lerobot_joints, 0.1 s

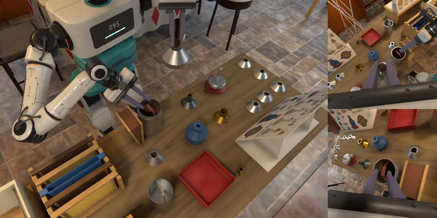R joints 54 45 -48 139 -111 86 86, 377 -67 206, 32 47 -82, -2 -86 -50, 29. L joints 98 47 -48 128 -78 99 44, 373 118 400, 41 -36 -84, -65 -76 0, 23. Torso joints 379. Base. Camera 824 -438 958, -39 44 -81, 72 70 3
{"right_j1.pos": 54.4, "right_j2.pos": 45.4, "right_j3.pos": -47.9, "right_j4.pos": 138.9, "right_j5.pos": -110.7, "right_j6.pos": 86.1, "right_j7.pos": 86.2, "right_grip.pos": 23, "left_j1.pos": 98.0, "left_j2.pos": 47.2, "left_j3.pos": -47.9, "left_j4.pos": 127.7, "left_j5.pos": -77.9, "left_j6.pos": 99.4, "left_j7.pos": 43.6, "left_grip.pos": 18, "t1.pos": 379.3, "forward.pos": 0.0, "left.pos": 0.0, "turn_left.pos": 0.0}

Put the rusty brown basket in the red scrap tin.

{"right_j1.pos": 52.9, "right_j2.pos": 43.8, "right_j3.pos": -49.3, "right_j4.pos": 138.0, "right_j5.pos": -113.7, "right_j6.pos": 86.4, "right_j7.pos": 91.1, "right_grip.pos": 23, "left_j1.pos": 98.0, "left_j2.pos": 47.2, "left_j3.pos": -47.9, "left_j4.pos": 127.7, "left_j5.pos": -77.9, "left_j6.pos": 99.4, "left_j7.pos": 43.5, "left_grip.pos": 1, "t1.pos": 379.3, "forward.pos": -0.1, "left.pos": 0.0, "turn_left.pos": 0.0}
